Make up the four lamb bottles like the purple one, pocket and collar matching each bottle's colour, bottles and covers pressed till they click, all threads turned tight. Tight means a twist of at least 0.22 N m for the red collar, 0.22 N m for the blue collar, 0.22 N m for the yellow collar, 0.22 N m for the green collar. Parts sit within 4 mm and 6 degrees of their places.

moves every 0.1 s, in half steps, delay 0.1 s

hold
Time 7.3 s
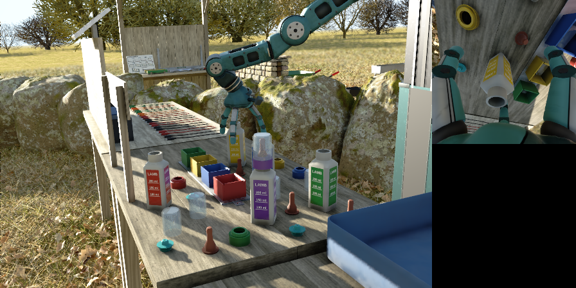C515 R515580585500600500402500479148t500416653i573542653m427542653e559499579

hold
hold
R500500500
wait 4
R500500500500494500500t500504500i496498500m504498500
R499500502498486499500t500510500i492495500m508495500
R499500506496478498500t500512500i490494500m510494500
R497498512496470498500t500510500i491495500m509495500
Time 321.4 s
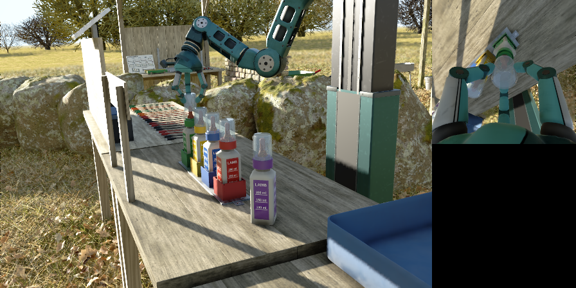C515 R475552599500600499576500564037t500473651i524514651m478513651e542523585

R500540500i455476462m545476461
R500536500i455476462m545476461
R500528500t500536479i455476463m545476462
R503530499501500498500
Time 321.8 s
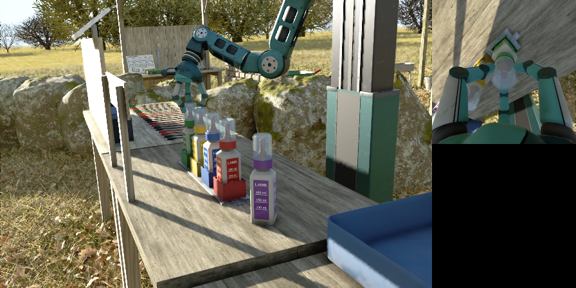C515 R474559599499600500576501564037t500473650i524514651m478513651e545524584

R501532498
hold
R501522498
R501510498
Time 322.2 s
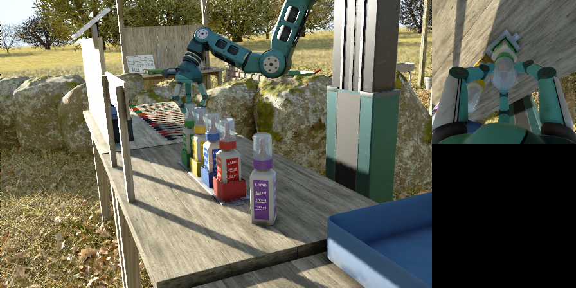C515 R474560599498600500576501564037t500473650i524514651m478513650e545524584

R501502498
R501494498
R503492499
hold
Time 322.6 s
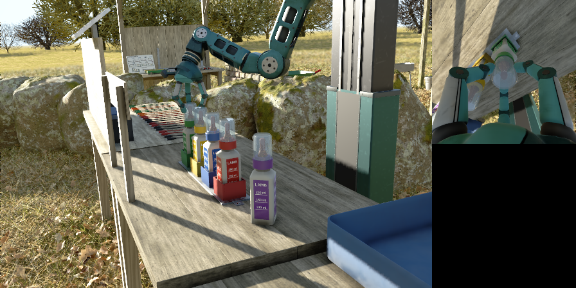C515 R474559599500600500576500564037t500473651i524514651m478513651e545524584

hold
R501496498t500520491i474485486m526485485
R501498498t500500499i499500500m501500500
R501502498t500499500i501500500m499500500
Rt500499500
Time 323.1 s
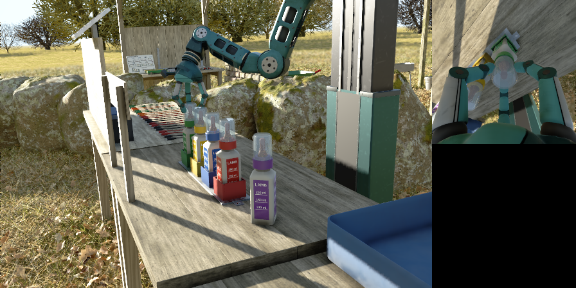C515 R474559599500600500576500564039t500472651i525515652m477513652e545524584

R501488498t500499500i501500500m499500500
R500466500t500498500i501501500m499501500
R498434504t500490500i507504500m490506500
R497412512t500487501i511507500m487507500
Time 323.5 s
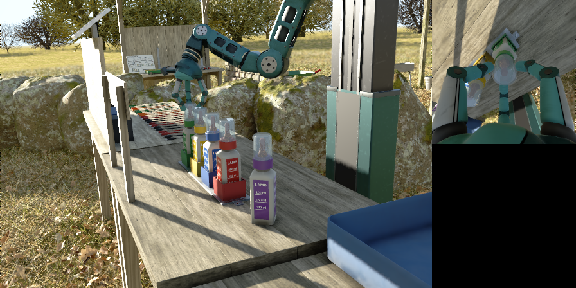C515 R474556599500600500576500565044t500470651i528516652m476514652e544523585

R487410534t500490501i509505500
R478420556
R471436570i501501500
R469450576
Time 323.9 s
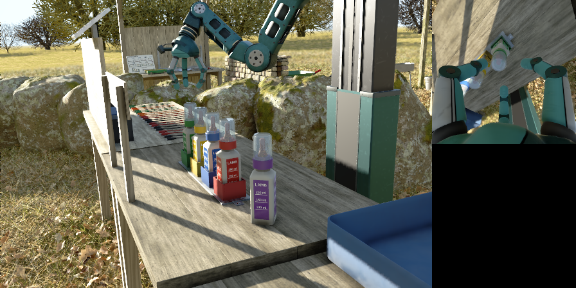C515 R472537606499600500576500564068t500458652i537522652m464521652e533517592

R477466562
R486478542t500499500
R494490519
hold
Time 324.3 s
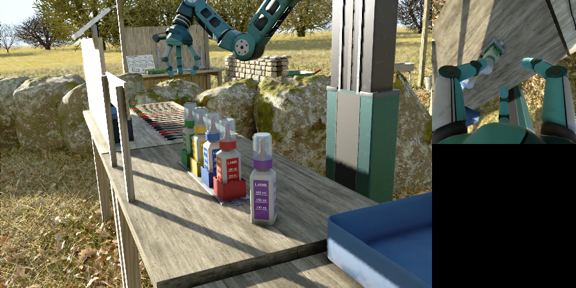C515 R467529619500600500576500564069t500457652i538522652m463521652e526509601

hold
hold
hold
R500502500
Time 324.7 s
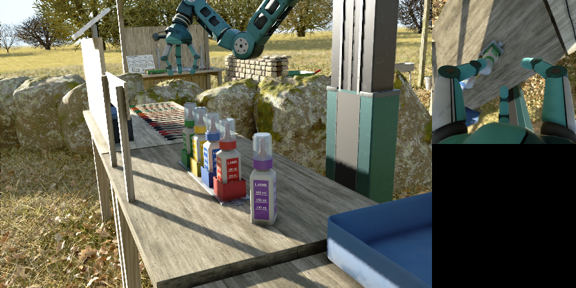C515 R466528620500600500576500564070t500457652i538522652m463521652e525509602

hold
hold
hold
hold
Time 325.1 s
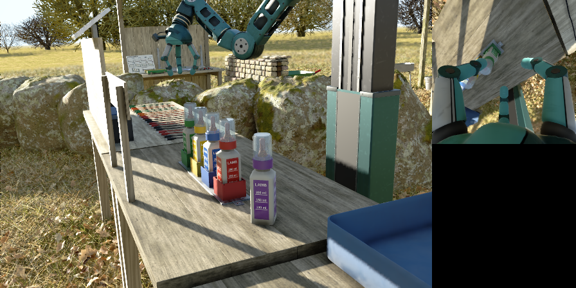C515 R466529620500600500576500564070t500457652i538522652m463521652e525509602

hold
hold
hold
hold
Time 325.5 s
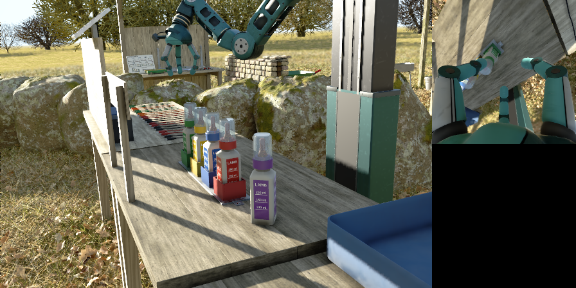C515 R466529620500600500576500564070t500457652i538522652m463521652e525509602

hold
hold
hold
hold
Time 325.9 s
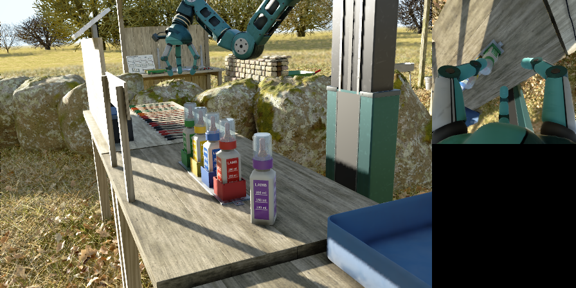C515 R466529620500600500576500564070t500457652i538522652m463521652e525509602

done
